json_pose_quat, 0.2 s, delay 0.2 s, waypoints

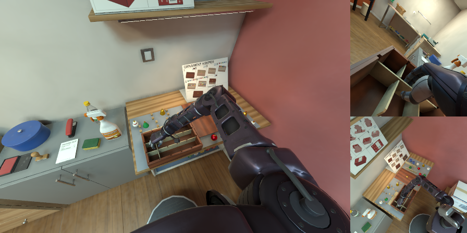R 452 -30 58, 0 14 -99, 5 99 14, 16, tips 12 25 104, 20 53 105, 5 53 106, -9 35 54, -18 32 49. Base. Head -20 50. Camera 124 -28 704, 60 -22 -77, -34 -94 0
{"arm": {"position": [0.452, -0.030, 0.058], "rotation": [0.002, -0.023, -0.997, -0.072], "gripper": 0.016, "thumb": [0.012, 0.025, 0.104], "index": [0.020, 0.053, 0.105], "middle": [0.005, 0.053, 0.106], "ring": [-0.009, 0.035, 0.054], "little": [-0.018, 0.032, 0.049]}, "base": [0.000, 0.000, 0.000], "head": [-0.350, 0.874]}

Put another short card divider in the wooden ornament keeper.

{"arm": {"position": [0.452, -0.030, 0.081], "rotation": [0.001, -0.022, -0.997, -0.071], "middle": [0.005, 0.054, 0.106], "ring": [-0.009, 0.034, 0.056], "little": [-0.018, 0.033, 0.049]}, "base": [0.000, 0.001, 0.000]}
